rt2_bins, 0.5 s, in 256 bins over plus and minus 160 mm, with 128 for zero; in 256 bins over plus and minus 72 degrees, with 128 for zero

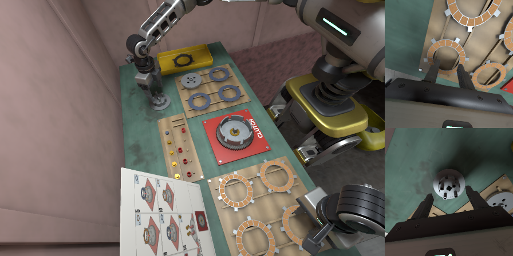R 563 -267 65, -1 0 -100, -57 -82 0, 79. L 250 332 49, 0 0 -100, 17 -99 0, 42. Base. Camera 505 312 599, -7 -54 -84, -96 26 -9

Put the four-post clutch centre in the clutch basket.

0 127 128 99 128 128 128 73 128 128 128 128 128 128 158 128 128 128
